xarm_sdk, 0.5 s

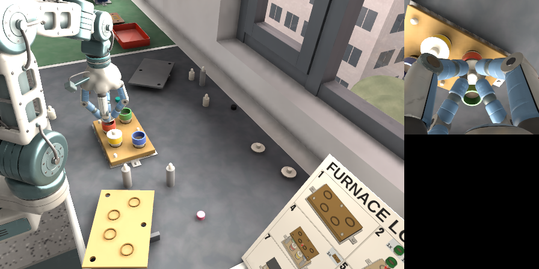R 396 108 91, 0 0 -100, 30 95 0, 21, tips 0 -19 157, 20 0 157, 0 21 158, -20 0 158. Base. Camera 245 -673 667, 40 65 -64, 88 -48 6
arm.set_servo_cartesian([395.9, 108.3, 90.7, -179.8, 0.0, 162.4])
arm.set_gripper_position(113)
arm.move_thumb(0.0, -18.9, 156.9)
arm.move_index(20.4, 0.0, 157.3)
arm.move_middle(0.0, 21.4, 157.5)
arm.move_ring(-19.8, 0.0, 157.6)
base.move(0.0, 0.0, 0.0)

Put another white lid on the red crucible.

arm.set_servo_cartesian([396.2, 108.6, 74.9, -179.9, -0.1, 162.6])
arm.set_gripper_position(33)
arm.move_thumb(0.0, -11.8, 153.9)
arm.move_index(8.4, 0.0, 151.4)
arm.move_middle(0.0, 7.9, 151.0)
arm.move_ring(-7.8, 0.0, 151.6)
